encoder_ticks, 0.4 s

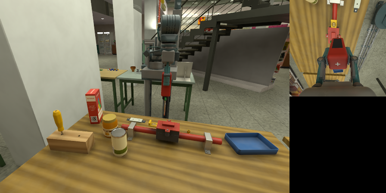R joints -13 104 193 202 0 -103 -84, 861 187 310, 1 0 -100, -99 -12 -1, 41. Torso joints 700. Base. Camera 1471 239 485, -89 -23 -39, -24 97 0
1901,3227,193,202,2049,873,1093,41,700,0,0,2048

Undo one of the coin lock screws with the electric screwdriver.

1878,3222,190,198,2045,873,1114,32,700,0,0,2048
